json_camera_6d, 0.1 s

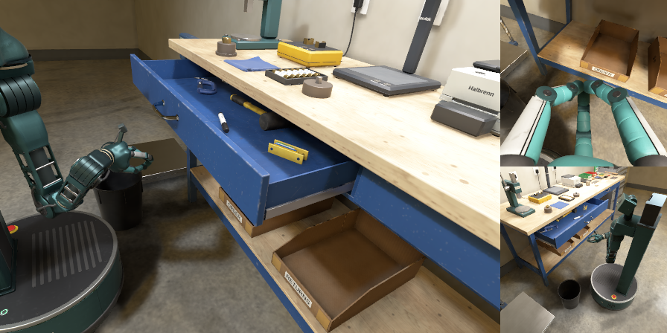R -350 -22 1030, 54 7 84, 54 73 -42, 0, tips 0 -8 153, 6 3 154, -7 4 153. Camera 1138, 9 -85 -51
{"arm": {"position": [-0.350, -0.022, 1.030], "rotation": [0.641, -0.681, -0.354, 0.544, 0.729, -0.416], "gripper": 0.000, "thumb": [0.000, -0.008, 0.153], "index": [0.006, 0.003, 0.154], "middle": [-0.007, 0.004, 0.153]}}

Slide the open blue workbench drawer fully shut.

{"arm": {"position": [-0.323, -0.030, 0.979], "rotation": [0.580, -0.662, -0.474, 0.519, 0.749, -0.412], "gripper": 0.000, "thumb": [0.000, -0.003, 0.151], "index": [-0.001, 0.000, 0.150], "middle": [-0.001, 0.000, 0.150]}}
